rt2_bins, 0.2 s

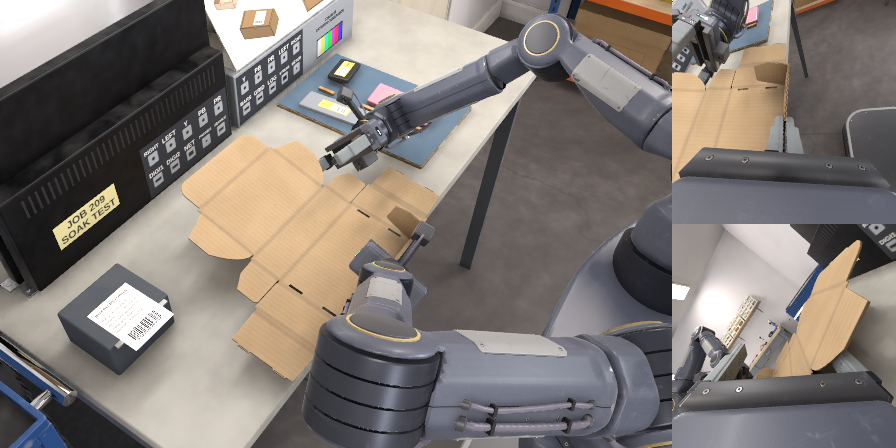R 624 -35 113, 10 99 9, 66 0 -75, 110. L 427 55 72, 27 -71 -65, -92 0 -39, 3. Base. Camera 167 661 875, 35 -58 -74, -84 -55 3

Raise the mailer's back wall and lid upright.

0 124 128 124 126 118 130 0 134 128 123 128 168 130 255 128 128 128
